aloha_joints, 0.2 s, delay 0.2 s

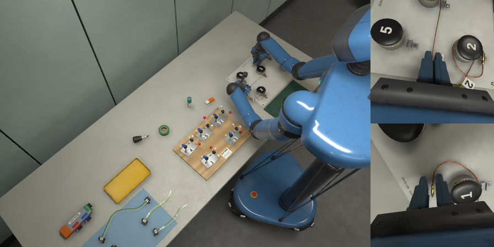R joints 16 26 63 0 -89 -100, 572 -356 16, 0 0 -100, -99 10 0, 19. L joints -27 19 63 46 -65 103, 492 -160 26, 0 -73 -68, -100 0 0, 7. Torso joints 745. Base. Camera -32 870 1608, 35 -33 -88, -72 -70 -3
[-0.477, 0.336, 1.097, 0.801, -1.131, 1.803, 0.07, 0.276, 0.462, 1.096, -0.003, -1.558, -1.742, 0.20, 0.745, 0.000, 0.000, 0.000]

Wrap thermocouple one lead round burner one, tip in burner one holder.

[-0.477, 0.336, 1.096, 0.801, -1.131, 1.803, 0.00, 0.276, 0.460, 1.140, -0.002, -1.601, -1.467, 0.20, 0.745, 0.000, 0.000, 0.000]
